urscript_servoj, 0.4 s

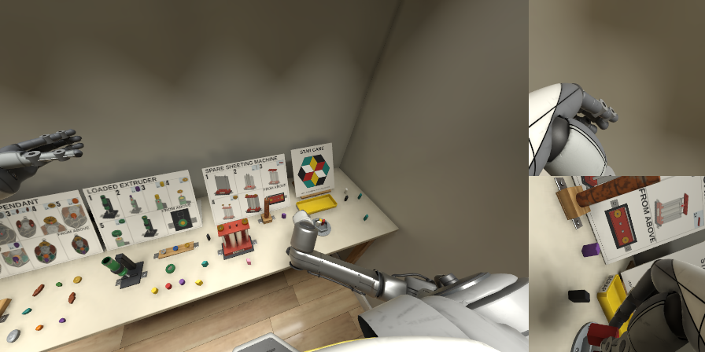R joints 3 37 -44 114 -22 -86 37, 483 -341 105, 2 -60 -80, 100 5 -1, 2, tips 16 37 134, 17 64 135, 7 47 73, -11 44 64. L joints 10 66 -3 134 37 -32 133, 598 289 586, 44 -90 -1, -89 -44 12, 104, tips 9 10 133, 25 -112 135, 7 -113 135, -11 -113 131. Torso joints 915. Base. Camera 134 -24 800, 71 -23 -67, -30 -95 0
servoj([0.0505, 0.6480, -0.7716, 1.9929, -0.3887, -1.5023, 0.6414]) # right
rq_move(250) # right
set_thumb([0.016, 0.037, 0.134]) # right
set_index([0.017, 0.064, 0.135]) # right
set_middle([0.007, 0.047, 0.073]) # right
set_ring([-0.011, 0.044, 0.064]) # right
servoj([0.1670, 1.1568, -0.0520, 2.3426, 0.6475, -0.5587, 2.3140]) # left
rq_move(0) # left
set_thumb([0.009, 0.010, 0.133]) # left
set_index([0.025, -0.112, 0.135]) # left
set_middle([0.007, -0.113, 0.135]) # left
set_ring([-0.011, -0.113, 0.131]) # left
set_torso([0.915])
set_base([0.000, 0.000, 0.0000])

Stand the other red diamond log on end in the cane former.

servoj([0.0232, 0.8088, -0.8510, 1.9907, -0.4784, -1.2814, 0.5879]) # right
rq_move(255) # right
set_thumb([0.017, 0.044, 0.132]) # right
set_index([0.018, 0.059, 0.134]) # right
set_ring([-0.011, 0.044, 0.065]) # right
servoj([0.1689, 1.1579, -0.0519, 2.3426, 0.6485, -0.5600, 2.3150]) # left
